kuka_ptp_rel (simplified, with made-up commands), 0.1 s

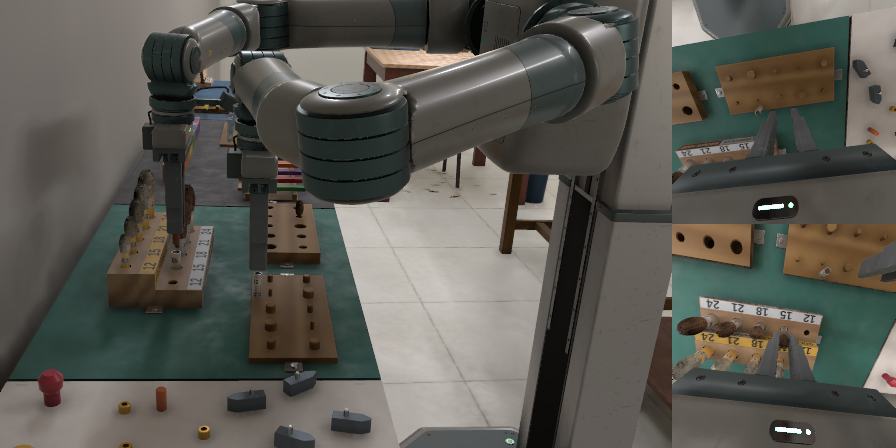R joints 87 7 -94 80 -92 86 -107, 631 57 108, 0 0 -100, -1 100 0, 17. L joints 80 42 -86 123 -98 91 -100, 499 179 104, 0 0 -100, -1 100 0, 27. Torso joints 674. Base. Camera 489 1169 522, -10 -93 -34, -100 8 5

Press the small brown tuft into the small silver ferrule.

R: PTP_REL {A1 -0.33, A2 0.05, A3 -0.21, A4 -0.04, A5 -0.28, A6 -0.31, A7 -0.04}
R: GRIP(0.0)
